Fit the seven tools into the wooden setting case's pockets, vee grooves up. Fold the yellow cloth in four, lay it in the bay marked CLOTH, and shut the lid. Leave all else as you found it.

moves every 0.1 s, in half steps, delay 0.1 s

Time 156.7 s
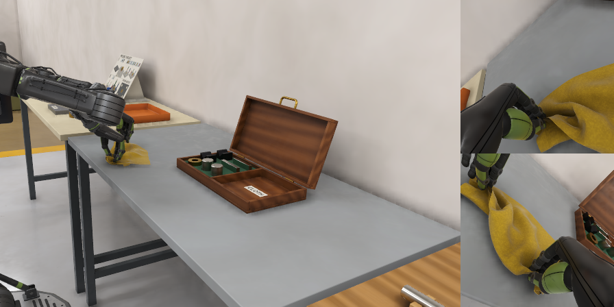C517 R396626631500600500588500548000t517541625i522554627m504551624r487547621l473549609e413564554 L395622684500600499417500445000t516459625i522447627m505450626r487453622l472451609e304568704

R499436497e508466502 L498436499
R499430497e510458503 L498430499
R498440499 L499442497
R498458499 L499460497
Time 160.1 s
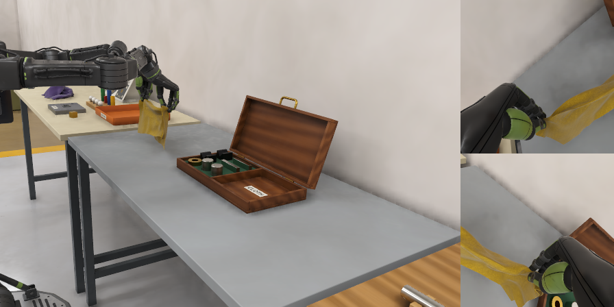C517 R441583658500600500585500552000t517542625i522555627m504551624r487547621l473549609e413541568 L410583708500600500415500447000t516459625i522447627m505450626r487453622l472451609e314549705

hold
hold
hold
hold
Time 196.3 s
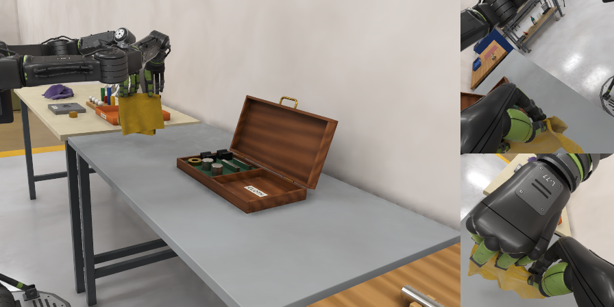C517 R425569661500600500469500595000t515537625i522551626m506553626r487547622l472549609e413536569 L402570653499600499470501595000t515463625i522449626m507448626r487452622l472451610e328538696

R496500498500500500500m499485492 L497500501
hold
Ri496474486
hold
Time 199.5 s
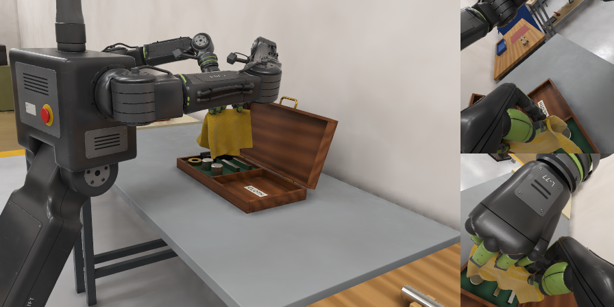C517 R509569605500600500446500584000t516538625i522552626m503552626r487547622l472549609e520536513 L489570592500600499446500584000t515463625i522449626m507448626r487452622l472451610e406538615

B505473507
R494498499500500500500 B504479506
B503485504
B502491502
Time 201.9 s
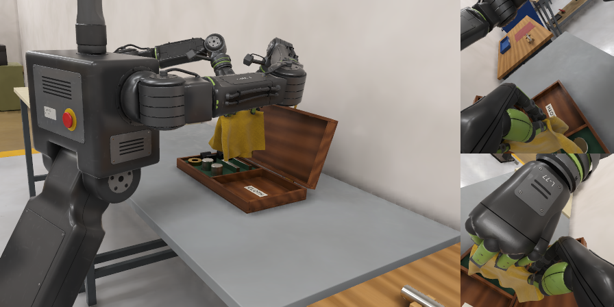C517 R519569600500600500444500583000t516538625i522552626m503552626r487547622l472549609e532536509 L499570587500600499444501583000t515463625i522449626m507448626r487452622l472451610e415538608

hold
hold
R501516489 L500516491
R501538480 L500538482
R504558473500502500500 L502556474500502500500
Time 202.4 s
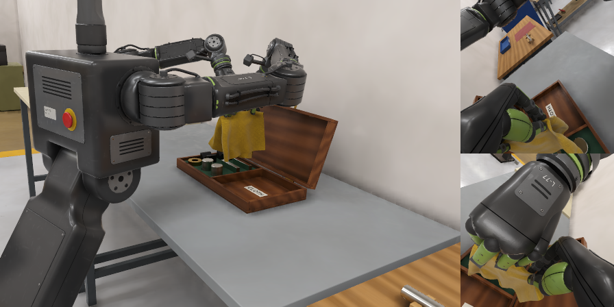C517 R519570600500600500444500583000t516538625i522552626m503552626r487547622l472549609e533537508 L499571587500600499444501583000t515463625i522449626m507448626r487452622l472451610e415538608

R507566468 L504566469
R510564462 L510566462
R516558459502500501500 L516558459502500501500e521526490
R523548453504500502500 L522548455504500502500e527514487
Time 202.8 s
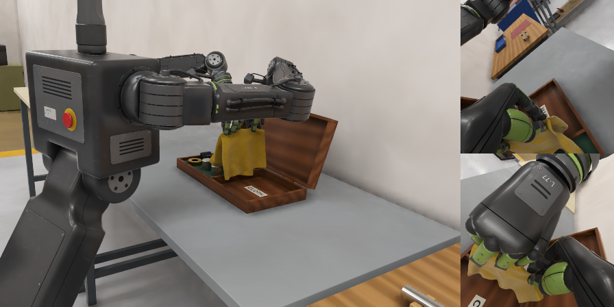C517 R520584594500600500445500583000t516538625i522552626m503552626r487547622l472549609e537545501 L500585581500600499445501583000t515463625i522449626m507448626r487452622l472451610e416546607

R528542452503500504500 L527540451504500502500
R530538453503500504500e517522453 L528538452504500502500
R530540453505500503500e516522450 L529540454505500503500
R530542453507500504500e513528446 L528542453507500504500
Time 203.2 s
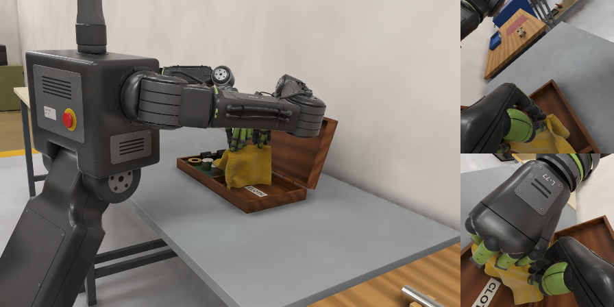C517 R526594584498600502445497583000t516538625i522552626m503552626r487547622l472549609e542551489 L506595571498600502445498584000t515463625i522449626m507448626r487452622l472451610e422549604

R528544453506500505500e509532451 L528544452507500504500
R527544455506500505500e505532453 L527544455506500505500
R527542460506500505500e503528454 L525542459506500505500
R524540461506500505500 L523538462505500503500
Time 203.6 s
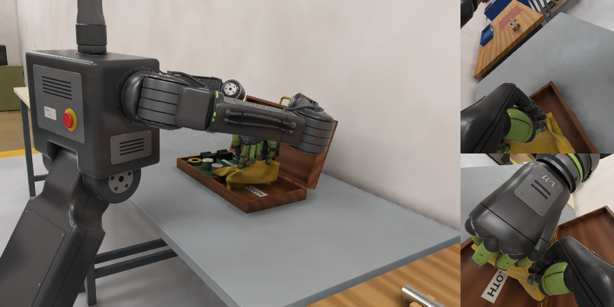C517 R532604574495600508445491583000t516538625i522552626m503552626r487547622l472549609e544557477 L512605561494600507446491583000t515462625i522449626m507448626r487452622l472451610e432552597

R520540463505500503500 L520538463506500501500
R520540465505500503500 L520538465505500503500
R519538467505500503500 L519538467505500503500
R517532470 L517532470504500502500
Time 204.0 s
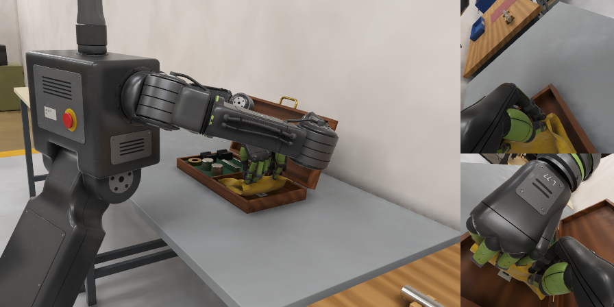C517 R538613566492599512446485583000t516538625i522552626m503552626r487547622l472549609e544562469 L518614553492599511446486583000t515462625i522449626m507448626r487452622l472451610e439555590

R513522478502500501500l500501500 L511522479504500502500
R505510489t504534483i497482491m501492495r500505500l499504500 L504510488t504466483i498517492m498507495r500496500l499496500
R499502497t501511495i499500499m501503498r500511500l499513501 Lt501489495i499500498m497496498r500489501l499490500
R496498500500500500500t499494499i499508499m501511499r500515501l500514500 Lt501506499i500488500m498489499r500487500l500485500
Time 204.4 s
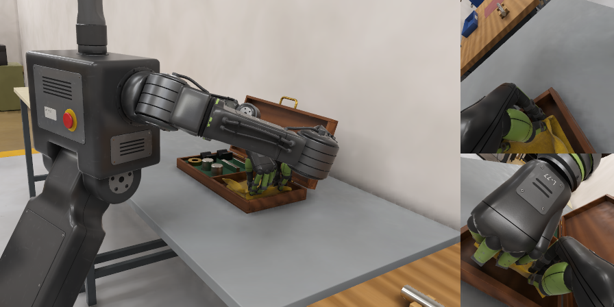C517 R541619561491599514446483582000t516538625i522552626m503552626r487548622l472550609e543565464 L521619548490599514446483583000t515462625i521448626m507448626r487452622l472451610e444558585

Rt498490499i497513499m501512499r501510500l501514500 Lt501510500i502488499m498489500l500488500
Rt499487500i498512498m501511500r500508500l501507499 Lt501513500i501488499m499490500r500492499
Rt500493501i499507500m500504501l501504500 L498498499t500507501i500495500m499496501l501495500
Rt500498501i500501501m500500501 Lt500502500i500499500
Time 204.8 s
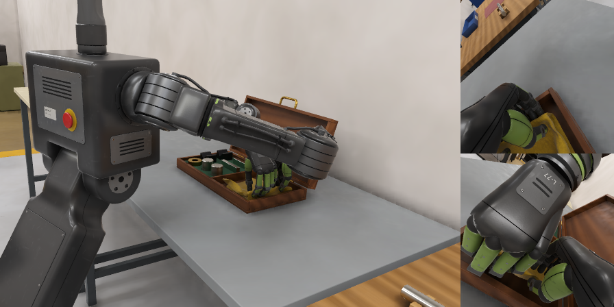C517 R541619561491599514446483582018t515531624i521564625m504565625r488562622l472566610e543565464 L521619548490599513446483583018t515469624i521436625m504436625r487438622l472436610e444558585

R498494499i501499501l500501500 L496496498t500499500m500501500
R499484497498500499500t500501500 L499484497499500497500i500501500
R500470496496500498500 L500470496497500496500t500499500i500501500
R501456494494500495500 L501458494494500495500e499482506
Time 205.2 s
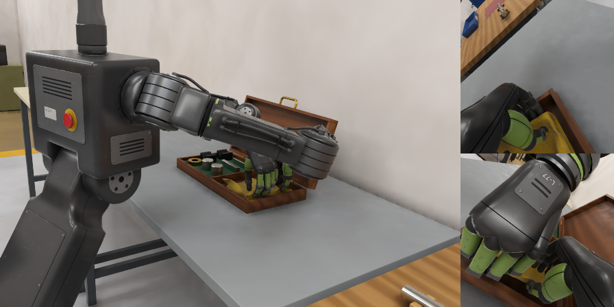C517 R541618561491599514446483583021t515529625i521565626m504565626r487564622l472567609e543565464 L521618548491599513446484583021t515471624i521435625m504435625r487435622l473433610e444557585

R500444496492500494500 L500446496492500494500e497478510
R497426501490500493500 L496426503490500493500e488470519
R495414506488500492500 L491414504487500494500e485472522
R491412509488500492500e507452526 L492414507488500492500
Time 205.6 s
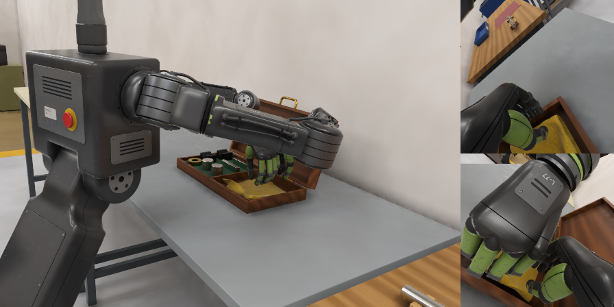C517 R542607560495600508446490583020t515529624i521565626m504565626r487564622l472567609e545558465 L522607547495600508446491583020t515471624i521436625m504435625r487435622l473433610e442552588

R492422507490500493500e505456522 L492424507490500493500
R494444504494500495500e503470521 L493444505493500496500
R495466502495500497500 L496464500495500497500
R496482500 L498484499
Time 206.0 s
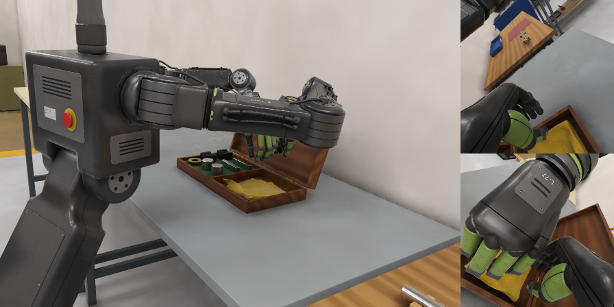C517 R541591561500600501445499584020t515529624i521565626m504565626r487564622l472567609e546549468 L521591548499600500445500584020t515471624i521436625m504435625r487435622l473433610e439547592

L497494501
hold
hold
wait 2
R495498502 L493498501
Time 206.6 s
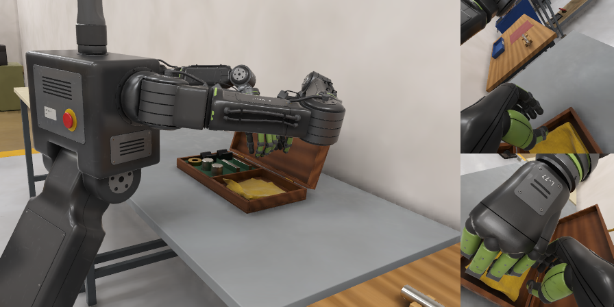C517 R541589561500600500445500584020t515529624i521565626m504565626r487564622l472567609e546548469 L521589548500600499445501584020t515471624i521436625m504435625r487435622l473433610e438547592

R494498504
hold
hold
hold
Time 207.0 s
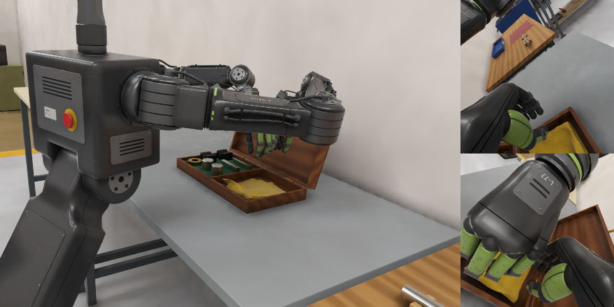C517 R540589562500600500445500584020t515529624i521565626m504565626r487564622l472567609e546548470 L520589549500600499445501584020t515471624i521436625m504435625r487435622l473433610e438547593

L492480503500498500500t500501500i500499500m500499500r500499500l500499500
L484460510500496500500
L460450531497484496500
L437450551494472495500
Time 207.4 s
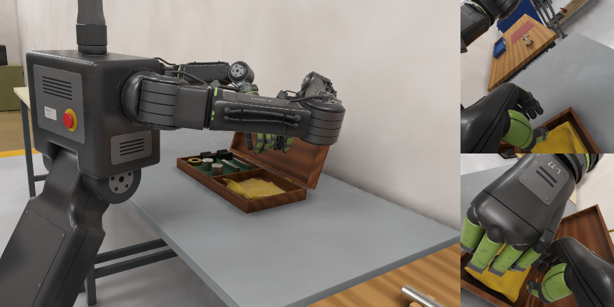C517 R540589562500600500445500584020t515529624i521565626m504565626r487564622l472567609e546548470 L519586550500600499444501583021t515471624i521435625m504435625r487435622l473432610e437545594

L425452565494466495500e403480561
L424456567494466495500e398478552
L429462572496466494500
L435464577497466492500
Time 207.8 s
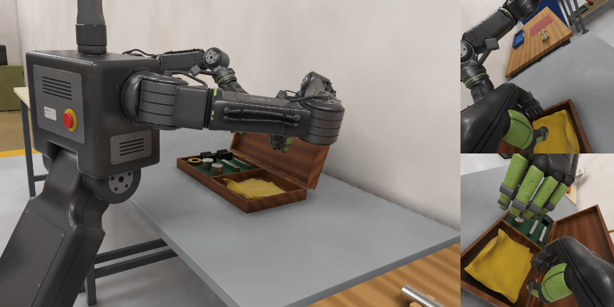C517 R540589562500600500445500584020t515529624i521565626m504565626r487564622l472567609e546548470 L505576563505600495427507568022t515472624i521435625m504434625r487434622l473432610e417541607

L439470582499466493500
L444474586502466492500
L449476589502468492500e415490509
L452476592502468492500
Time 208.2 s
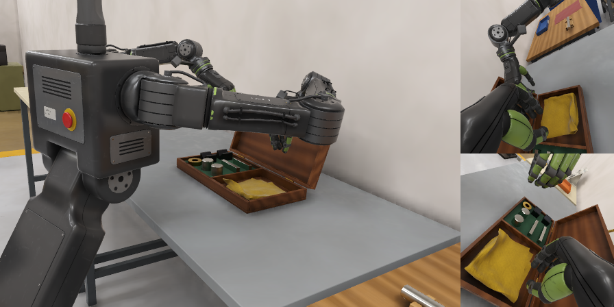C517 R540589562500600500445500584020t515529624i521565626m504565626r487564622l472567609e546548470 L493569581513599497412513547022t515472624i521435625m504434625r487434622l473432610e395539613

L452478592502466492500
L452480592503466490500
L453480590504468491500
L453478590504468493500
